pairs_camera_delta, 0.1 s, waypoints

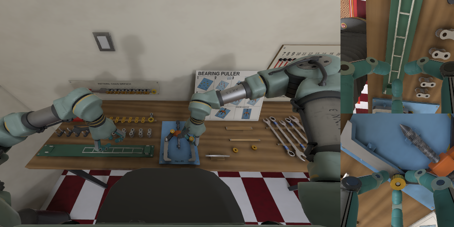R 112 130 589, 0 69 73, -17 -72 68, 30, tips 0 -23 147, 20 11 147, -20 11 147. L -262 131 519, 0 69 73, -62 -57 54, 24, tips 0 20 133, 17 -10 133, -17 -10 133. Base. Head 0 46. Camera 567, 0 -69 -73

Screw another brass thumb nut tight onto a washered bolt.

R: position x=-1 y=+0 z=+0 rotation rx=-0.1 ry=-27.8 rz=-29.4 grip=-1 thumb thumb_x=+0 thumb_y=+1 thumb_z=-1 index index_x=-1 index_y=+0 index_z=+0 middle middle_x=+1 middle_y=+0 middle_z=+0 | L: position x=+0 y=+0 z=+0 rotation rx=+0.0 ry=+0.0 rz=+0.0 grip=-1 thumb thumb_x=+0 thumb_y=+0 thumb_z=+0 index index_x=+0 index_y=+0 index_z=+0 middle middle_x=+0 middle_y=+0 middle_z=+0 | base forward=+0 left=+0 turn_left=+0.0 | head pan=+0.4 tilt=+0.1
